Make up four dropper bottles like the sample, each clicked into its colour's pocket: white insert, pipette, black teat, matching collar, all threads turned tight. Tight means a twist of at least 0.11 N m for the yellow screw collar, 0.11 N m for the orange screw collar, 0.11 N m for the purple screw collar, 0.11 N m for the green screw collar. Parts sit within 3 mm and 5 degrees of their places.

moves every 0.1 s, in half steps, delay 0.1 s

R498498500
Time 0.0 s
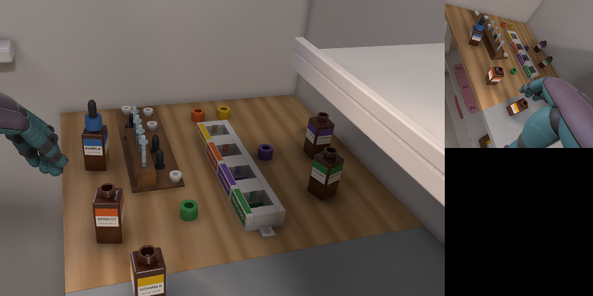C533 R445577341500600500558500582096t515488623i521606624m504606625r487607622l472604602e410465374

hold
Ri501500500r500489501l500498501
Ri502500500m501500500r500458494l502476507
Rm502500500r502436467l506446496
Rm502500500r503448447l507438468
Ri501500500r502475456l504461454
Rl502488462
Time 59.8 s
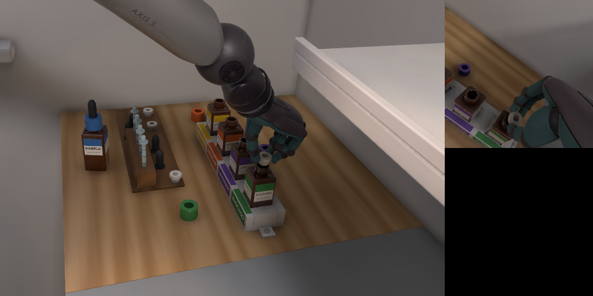C533 R524606407493599514591500542016t515530624i524561626m506561625r490543556l478542551e442502350

R494498501498500498500
R494500501497500495500
R493500503495500493500
R493500503495500493500
R496500501
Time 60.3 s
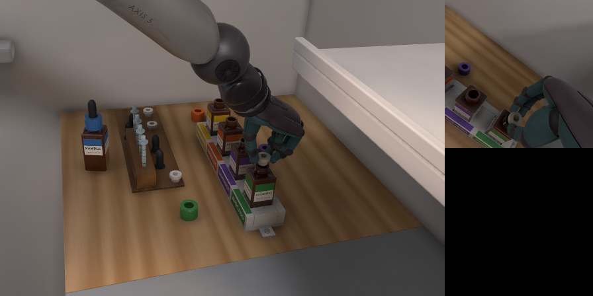C533 R523606407496599513591499542016t515530624i524561626m506561625r490543556l478542551e442501352

R496500501
R496502499
R498504500
R498506500
R498508500
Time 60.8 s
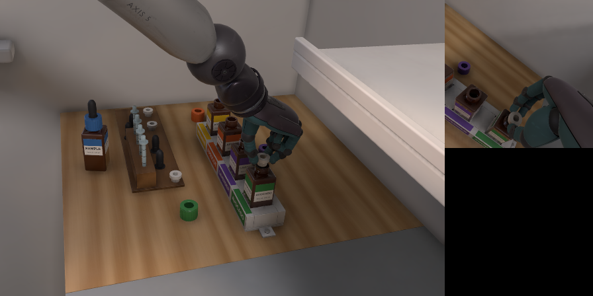C533 R523607407497599512591498542016t515530624i524561626m506561625r490543556l478542551e442500354

hold
hold
hold
hold
hold
R496500499t501506498i500497499m500498500
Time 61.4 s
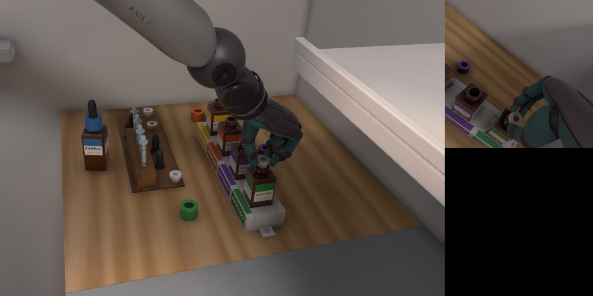C533 R523608407497599512591498542016t515530624i524560626m506561625r490543556l478542551e442500354

R496502499t500502500i500499500m500499500
R496504499t500499500i500501500m500501500
Rt500497500i499503500m500503500
Rt500495500i500505500m500505500
R498498502498500500500t500493500i500509500m500508500r500498504l500498504
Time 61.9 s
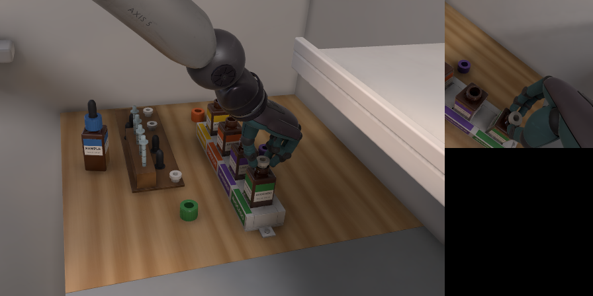C533 R523608407497599512591498542019t515528624i524562626m506563625r490543556l478542551e442501354

R498490502492500499500t500497500i500507500m500505500l500499503
R496480501486500496500i500503500r500498507l501498506
R495474503483500495500l501500503
R493472503483500495500r500500504l500500503
R496478501486500496500r500500502l500500502
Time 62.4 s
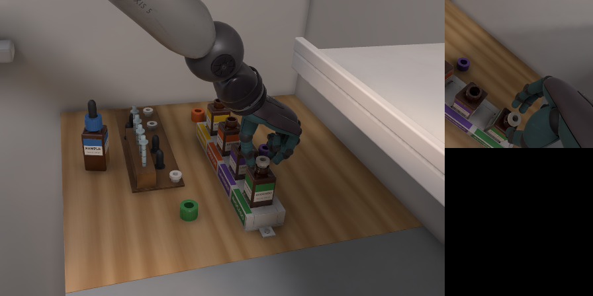C533 R523607407498600506591499542030t515524624i524570626m506569625r490541562l479540556e441497359

Rr500500502
Rr500500502
Rl500500501
hold
hold
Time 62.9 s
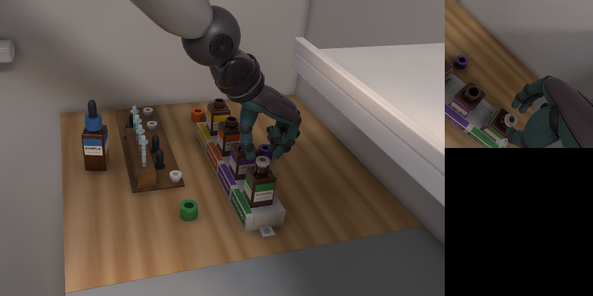C533 R523604407500600500591500542030t515524624i524569626m506569625r490541566l478540559e440493365

Rt500505500i500493499m500495500l501499501
hold
Rt500505500i500493500m500494500
Rt500504500i500495500m500494500
Rt500504500i500495500m500494500
Rt500504500i500494500m500494500
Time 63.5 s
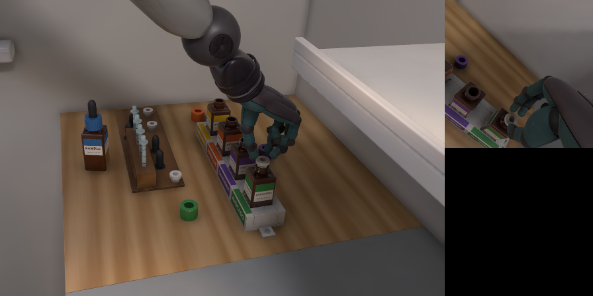C533 R523604407500600500591500542016t515530624i524561626m506562626r490541566l479539560e440493365

Rt500504500i500495500m500494500
Rt500504500i500495500m500494500
Rt500505500i500494500m500494500
Rt500505500m500495500
Rt500505500
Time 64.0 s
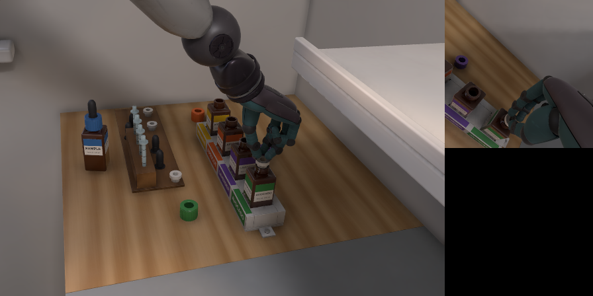C533 R523604407500600500591500542001t515536624i524553626m506553626r490541566l479539560e440493365

Rt500505500
R498502500t500502499m500499499
R498508500t500505498i499497499m500497498l500500499
R496516499t501509497i498495498m500495497r500500498l500500498
R496522499t501514495i498493497m499493497r500500497l501500497
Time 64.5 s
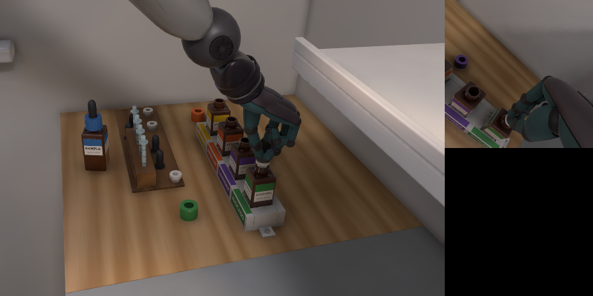C533 R523605407500600500591500542000t515541624i524550626m506550625r490541566l479539559e440493365

R496526499t500506499i499497499m499498499
R496528499t501509497i499496498m499496498r500500497l501501497
R496526499t502513495i498494498m500494497r500500497
Rl500500498
R496522499r500500497l500500498
